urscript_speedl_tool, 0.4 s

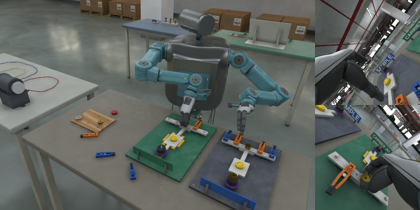R 164 698 1003, 0 100 -1, -52 -1 -86, 19, tips 15 30 124, 24 64 125, 6 63 125. L 383 616 832, -13 71 -69, 39 68 62, 96, tips 15 12 123, 21 -106 124, 4 -106 125. Base. Camera 748, 1 51 86, 100 -2 0

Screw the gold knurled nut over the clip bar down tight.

speedl(in_tool([0.000, 0.001, 0.000, -0.01, 0.00, 1.98]), a=5) # right
rq_move(244) # right
set_thumb([0.000, 0.000, 0.000]) # right
set_index([0.000, 0.000, 0.000]) # right
set_middle([0.000, 0.000, 0.000]) # right
speedl(in_tool([0.000, 0.000, 0.000, 0.00, 0.00, 0.00]), a=5) # left
rq_move(0) # left
set_thumb([0.000, 0.000, 0.000]) # left
set_index([0.000, 0.000, 0.000]) # left
set_middle([0.000, 0.000, 0.000]) # left
set_base([0.000, 0.000, 0.000])
